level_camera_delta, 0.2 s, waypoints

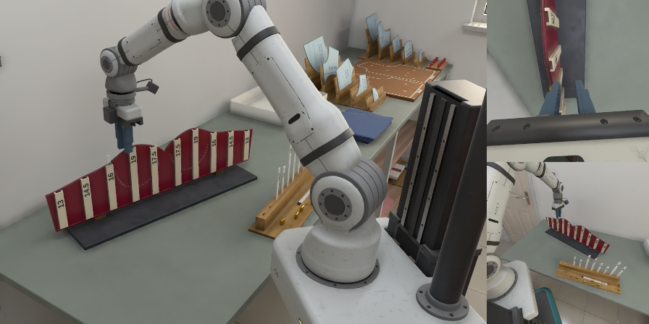R -284 542 1118, -1 100 0, 70 1 -72, 22. Base. Camera 768, 2 46 89, 100 -4 0

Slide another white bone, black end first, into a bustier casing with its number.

R556500509500503500501 B500500500
